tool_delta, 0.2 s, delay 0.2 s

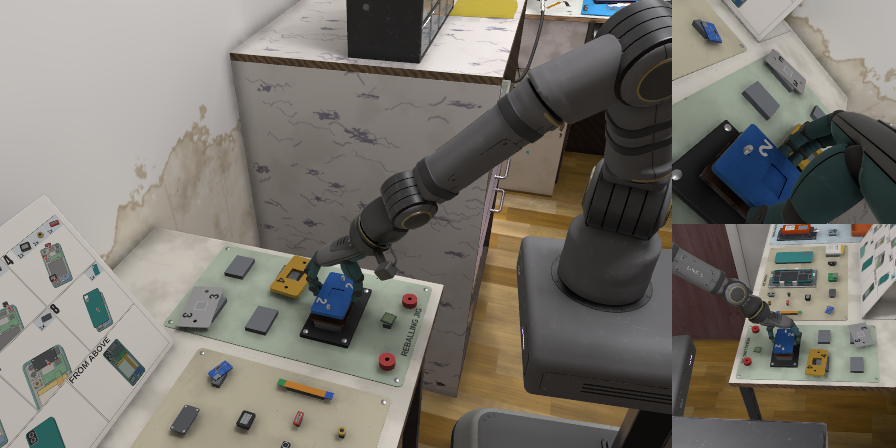R -25 611 633, 0 100 1, -94 0 33, 49, tips 12 10 104, 17 71 105, 3 71 105. Base. Camera 660, -3 60 80, 100 4 0

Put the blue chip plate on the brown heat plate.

R501500505500500500485t502518498i500490499m500493499 B500500500
